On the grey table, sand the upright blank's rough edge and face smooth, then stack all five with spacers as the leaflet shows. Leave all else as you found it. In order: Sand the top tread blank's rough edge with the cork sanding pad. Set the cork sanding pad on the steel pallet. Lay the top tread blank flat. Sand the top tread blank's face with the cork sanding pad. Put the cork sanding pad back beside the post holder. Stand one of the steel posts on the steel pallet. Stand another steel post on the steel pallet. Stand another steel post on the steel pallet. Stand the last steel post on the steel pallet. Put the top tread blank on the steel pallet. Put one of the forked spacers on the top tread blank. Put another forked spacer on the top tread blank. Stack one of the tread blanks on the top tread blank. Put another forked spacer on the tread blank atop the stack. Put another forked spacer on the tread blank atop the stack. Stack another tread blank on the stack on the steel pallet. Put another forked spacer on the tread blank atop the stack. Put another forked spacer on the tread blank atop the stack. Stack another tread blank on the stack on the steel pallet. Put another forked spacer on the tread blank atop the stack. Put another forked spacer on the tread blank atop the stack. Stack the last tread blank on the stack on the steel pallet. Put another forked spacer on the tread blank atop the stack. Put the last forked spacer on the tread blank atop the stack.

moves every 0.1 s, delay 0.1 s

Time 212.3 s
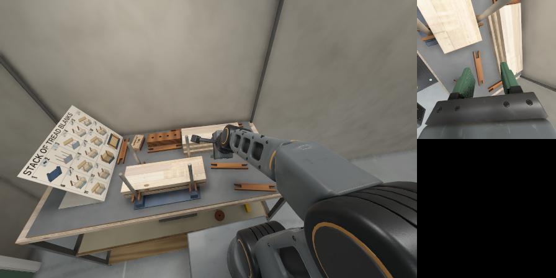C546 R505623352475583550493447584052e534541254 E488546

R550532502488506490500
R549533498487506491500
R548534495486506492500
R546535492486506494500
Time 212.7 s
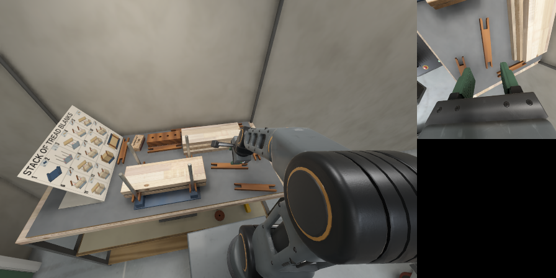C546 R526636351490593536495464593052e531540264 E488546

R544537490486505495500
R542539486486505495500
R539540483486505496500
R535542481486505498500
